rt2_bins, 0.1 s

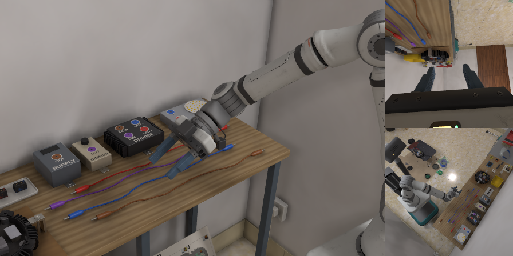R 406 450 152, -6 85 -52, -99 -10 -4, 58. Camera -402 916 850, 70 -47 -54, -54 -84 4

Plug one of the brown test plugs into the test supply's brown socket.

0 139 142 120 126 129 129 186
